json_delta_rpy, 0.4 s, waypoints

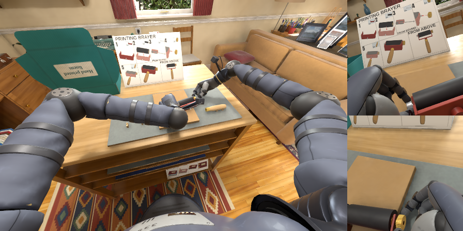R 594 -203 52, -48 62 -62, 87 26 -42, 12, tips 15 29 124, 15 66 125, 6 45 63, -9 41 57, -22 41 51. L 545 -76 53, 48 -21 -85, -85 -36 -39, 1, tips 16 -36 123, 17 -60 125, 7 -45 63, -11 -43 56, -22 -42 51. Head -8 49. Camera 115 -11 465, 66 -9 -75, -14 -99 0

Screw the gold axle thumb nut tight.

{"right": {"position": {"x": -2.0, "y": -0.8, "z": -1.2}, "rotation": {"roll": 10.5, "pitch": -27.9, "yaw": -2.4}, "grip": 0.15, "thumb": {"thumb_x": -0.1, "thumb_y": -2.2, "thumb_z": -0.2}, "index": {"index_x": 0.0, "index_y": 1.3, "index_z": -0.1}, "middle": {"middle_x": -0.1, "middle_y": 0.0, "middle_z": -0.4}, "ring": {"ring_x": 0.1, "ring_y": -0.1, "ring_z": 0.3}, "little": {"little_x": 0.4, "little_y": 0.0, "little_z": -0.1}}, "left": {"position": {"x": 3.9, "y": 2.3, "z": -3.0}, "rotation": {"roll": -17.9, "pitch": 39.4, "yaw": -6.2}, "grip": 0.00, "thumb": {"thumb_x": 1.6, "thumb_y": -12.7, "thumb_z": -4.5}, "index": {"index_x": 2.0, "index_y": 15.4, "index_z": -5.7}, "middle": {"middle_x": -0.1, "middle_y": -0.1, "middle_z": 0.4}, "ring": {"ring_x": 0.3, "ring_y": 0.2, "ring_z": 0.1}, "little": {"little_x": 0.5, "little_y": 0.5, "little_z": 0.4}}}
